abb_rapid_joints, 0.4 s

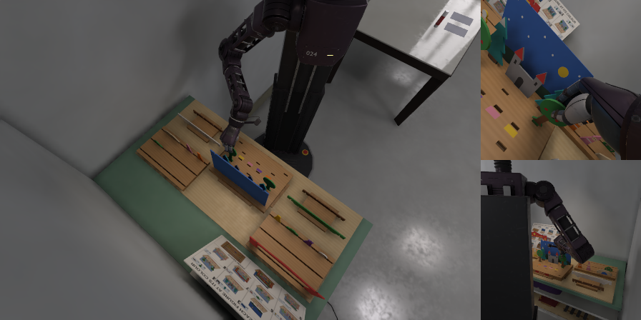R joints -24 35 -7 121 -7 -59 54, 352 -286 989, 13 -5 -99, 92 -37 14, 0, tips 13 32 105, 20 45 105, 6 42 105, -8 36 47, -18 35 42. Torso joints 916. Base. Camera 846 -175 1953, -42 -6 -90, -14 99 0
MoveAbsJ [-24.4,34.9,-6.7,121.0,-7.2,-58.8,54.4], vmax, fine, tool0;
g_MoveTo 0.0;
Set_thumb [13.2,31.7,104.8];
Set_index [20.1,45.5,105.2];
Set_middle [6.1,42.4,104.8];
Set_ring [-8.1,35.6,47.2];
Set_little [-18.3,35.1,42.3];
Set_torso [915.7];
Set_base [0.0,0.0,0.0];

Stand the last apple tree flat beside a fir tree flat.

MoveAbsJ [-24.3,33.1,-6.8,118.7,-11.4,-55.5,55.0], vmax, fine, tool0;
Set_thumb [12.1,44.0,100.7];
Set_index [19.2,41.4,103.7];
Set_middle [4.7,35.2,100.7];
Set_ring [-8.2,34.9,48.0];
Set_little [-18.1,35.1,42.2];
Set_base [0.1,0.1,0.0];
